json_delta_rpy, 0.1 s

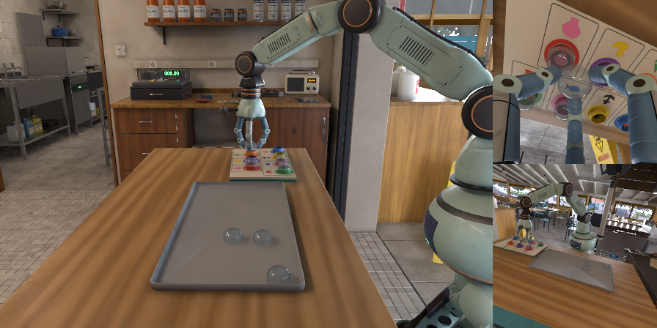R 599 -102 90, 0 1 -100, 24 -97 -1, 35, tips 0 -26 146, 22 13 146, -22 13 146. Base. Camera 177 991 389, 36 -89 -30, -93 -37 -1

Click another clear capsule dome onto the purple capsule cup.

{"arm": {"position": {"x": 4.8, "y": -14.3, "z": -5.6}, "grip": 0.15}}
